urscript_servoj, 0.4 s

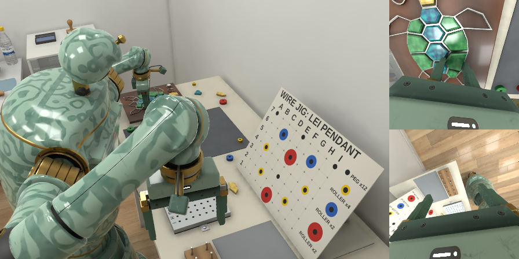R joints 167 68 -116 101 -129 156 -138, 419 -399 314, 0 1 -100, -97 -26 -1, 110. L joints -45 37 77 140 128 -142 -124, 188 514 35, 0 10 -99, 9 -99 -10, 41. Torso joints 191. Base. Camera 473 -843 812, -6 83 -56, 100 3 -5
servoj([2.9131, 1.1888, -2.0331, 1.7638, -2.2542, 2.7276, -2.4052]) # right
rq_move(0) # right
servoj([-0.7924, 0.6462, 1.3377, 2.4396, 2.2303, -2.4772, -2.1648]) # left
rq_move(161) # left
set_torso([0.191])
set_base([0.000, 0.000, 0.0000])

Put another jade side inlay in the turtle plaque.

servoj([-0.8043, 0.6377, 1.3383, 2.4465, 2.1988, -2.4414, -2.1927]) # left
rq_move(180) # left
set_base([0.000, 0.000, -0.0001])
